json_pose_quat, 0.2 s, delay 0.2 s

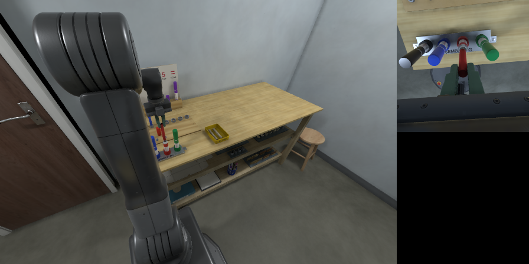R 487 -135 1041, 0 0 -100, -2 -100 0, 14. Base. Camera -94 -39 1471, 68 -35 -65, -46 -89 0
{"arm": {"position": [0.487, -0.135, 1.041], "rotation": [0.000, 1.000, -0.012, 0.000], "gripper": 0.014}, "base": [0.000, 0.000, 0.000]}

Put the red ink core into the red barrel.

{"arm": {"position": [0.487, -0.135, 1.028], "rotation": [0.000, 1.000, -0.011, 0.000], "gripper": 0.011}}
